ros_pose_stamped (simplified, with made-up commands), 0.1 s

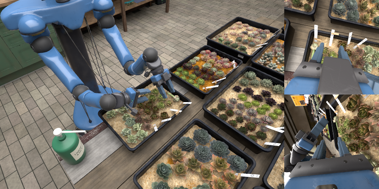R 675 84 166, 7 92 -38, 5 -38 -92, 40. L 735 187 159, 62 5 -78, 8 -100 0, 50. Camera 1150 -286 839, -54 39 -74, 62 79 -3
right_pose: {position: {x: 0.6746, y: 0.0843, z: 0.1664}, orientation: {x: -0.830, y: 0.000, z: -0.042, w: 0.556}}
right_gripper: {position: 0.0398}
left_pose: {position: {x: 0.7353, y: 0.1871, z: 0.1594}, orientation: {x: -0.943, y: -0.039, z: -0.329, w: 0.014}}
left_gripper: {position: 0.0498}

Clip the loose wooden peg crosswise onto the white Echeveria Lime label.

finished: true
